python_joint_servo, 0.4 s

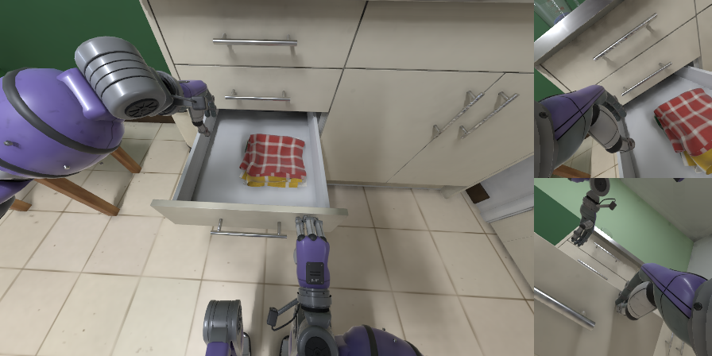R joints 32 37 -69 120 -101 -75 101, 389 -72 562, 89 1 -46, 46 1 89, 0, tips 14 41 123, 21 50 125, 4 49 125, -12 51 122. L joints 96 52 -51 127 36 -83 60, 588 166 692, 17 -5 -98, -99 1 -17, 43, tips 15 -17 125, 21 -76 125, 4 -76 126, -12 -77 122. Torso joints 134. Base. Head 3 57. Camera 241 4 988, 54 3 -84, 5 -100 0
right.servo_j([0.560, 0.645, -1.211, 2.094, -1.766, -1.302, 1.763])
right.gripper.move(0.000)
right.move_thumb(0.014, 0.041, 0.123)
right.move_index(0.021, 0.050, 0.125)
right.move_middle(0.004, 0.049, 0.125)
right.move_ring(-0.012, 0.051, 0.122)
left.servo_j([1.669, 0.913, -0.884, 2.210, 0.629, -1.455, 1.044])
left.gripper.move(0.043)
left.move_thumb(0.015, -0.017, 0.125)
left.move_index(0.021, -0.076, 0.125)
left.move_middle(0.004, -0.076, 0.126)
left.move_ring(-0.012, -0.077, 0.122)
torso.move(0.134)
base.move(0.000, 0.000, 0.000)
head.move(0.051, 1.001)

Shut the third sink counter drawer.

right.servo_j([0.599, 0.633, -1.177, 2.081, -1.715, -1.265, 1.759])
right.move_thumb(0.015, 0.045, 0.122)
right.move_index(0.021, 0.049, 0.125)
left.gripper.move(0.044)
left.move_index(0.021, -0.076, 0.126)
left.move_middle(0.004, -0.077, 0.126)
